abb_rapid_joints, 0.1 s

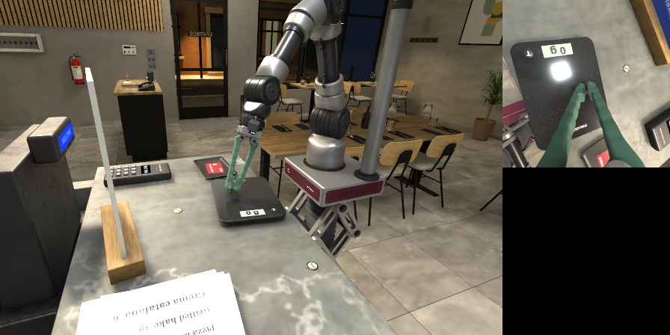R joints -28 16 -2 121 8 17 116, 502 238 48, 37 22 -90, 93 -16 34, 1. Torso joints 319. Camera 704 873 400, -34 -85 -41, -93 36 3
MoveAbsJ [-28.1,15.8,-2.0,121.1,7.5,16.9,116.2], vmax, fine, tool0;
g_MoveTo 0.9;
Set_torso [319.1];

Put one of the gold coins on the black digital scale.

MoveAbsJ [-28.0,16.3,-2.1,121.3,7.5,16.4,115.9], vmax, fine, tool0;
g_MoveTo 0.5;
